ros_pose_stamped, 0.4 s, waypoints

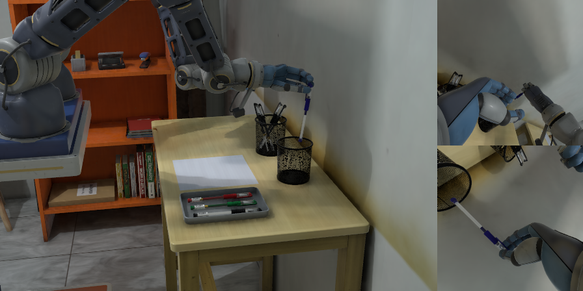R 827 -157 235, 83 -52 -21, 54 84 3, 4, tips 13 32 104, 18 49 105, 3 50 105, -11 44 102. L 710 -4 228, 5 -98 17, -99 -2 13, 25, tips 13 -21 105, 18 -58 105, 3 -58 105, -10 -58 102. Camera 428 -1311 557, 15 92 -36, 99 -17 -1
right_pose: {position: {x: 0.8271, y: -0.1575, z: 0.2351}, orientation: {x: 0.229, y: 0.744, z: -0.164, w: 0.607}}
right_gripper: {position: 0.0043}
right_thumb: {thumb_x: 0.0126, thumb_y: 0.0322, thumb_z: 0.1040}
right_index: {index_x: 0.0178, index_y: 0.0486, index_z: 0.1052}
right_middle: {middle_x: 0.0033, middle_y: 0.0496, middle_z: 0.1052}
right_ring: {ring_x: -0.0106, ring_y: 0.0445, ring_z: 0.1018}
left_pose: {position: {x: 0.7096, y: -0.0039, z: 0.2284}, orientation: {x: 0.495, y: -0.411, z: 0.517, w: 0.565}}
left_gripper: {position: 0.0245}
left_thumb: {thumb_x: 0.0126, thumb_y: -0.0207, thumb_z: 0.1047}
left_index: {index_x: 0.0176, index_y: -0.0577, index_z: 0.1053}
left_middle: {middle_x: 0.0035, middle_y: -0.0580, middle_z: 0.1054}
left_ring: {ring_x: -0.0105, ring_y: -0.0584, ring_z: 0.1023}

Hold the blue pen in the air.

right_pose: {position: {x: 0.7858, y: -0.1515, z: 0.2782}, orientation: {x: 0.239, y: 0.747, z: 0.029, w: 0.619}}
right_gripper: {position: 0.0000}
right_thumb: {thumb_x: 0.0138, thumb_y: 0.0454, thumb_z: 0.0989}
right_index: {index_x: 0.0172, index_y: 0.0406, index_z: 0.1024}
right_middle: {middle_x: 0.0039, middle_y: 0.0457, middle_z: 0.1037}
right_ring: {ring_x: -0.0106, ring_y: 0.0444, ring_z: 0.1019}
left_pose: {position: {x: 0.7393, y: -0.0311, z: 0.2352}, orientation: {x: 0.484, y: -0.401, z: 0.532, w: 0.567}}
left_gripper: {position: 0.0240}
left_thumb: {thumb_x: 0.0127, thumb_y: -0.0208, thumb_z: 0.1047}
left_index: {index_x: 0.0176, index_y: -0.0571, index_z: 0.1058}
left_middle: {middle_x: 0.0035, middle_y: -0.0579, middle_z: 0.1055}
